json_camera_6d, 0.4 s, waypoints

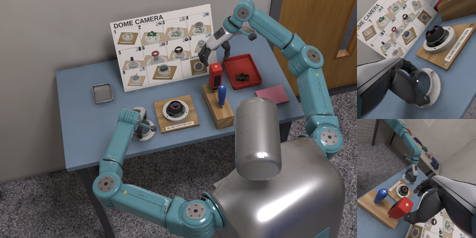R 139 -222 1673, 4 59 81, -95 26 -14, 62, tips 15 8 124, 24 85 125, 6 85 125. L -148 33 1790, 3 59 81, -5 81 -59, 68, tips 15 -5 125, 24 -88 126, 6 -88 125. Base. Camera 1487, -4 -59 -81
{"right": {"position": [0.139, -0.222, 1.673], "rotation": [0.296, 0.765, -0.572, -0.954, 0.262, -0.143], "gripper": 0.062, "thumb": [0.015, 0.008, 0.124], "index": [0.024, 0.085, 0.125], "middle": [0.006, 0.085, 0.125]}, "left": {"position": [-0.148, 0.033, 1.790], "rotation": [0.998, 0.021, -0.053, -0.048, 0.809, -0.586], "gripper": 0.068, "thumb": [0.015, -0.005, 0.125], "index": [0.024, -0.088, 0.126], "middle": [0.006, -0.088, 0.125]}, "base": [0.000, 0.000, 0.000]}

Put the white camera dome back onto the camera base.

{"right": {"position": [0.139, -0.222, 1.672], "rotation": [0.292, 0.766, -0.573, -0.955, 0.261, -0.139], "gripper": 0.061, "thumb": [0.015, 0.008, 0.124], "index": [0.024, 0.086, 0.125], "middle": [0.006, 0.085, 0.125]}, "left": {"position": [-0.148, 0.029, 1.785], "rotation": [0.998, 0.021, -0.053, -0.048, 0.809, -0.586], "gripper": 0.053, "thumb": [0.016, -0.026, 0.123], "index": [0.023, -0.078, 0.125], "middle": [0.007, -0.077, 0.124]}, "base": [0.000, 0.000, 0.000]}
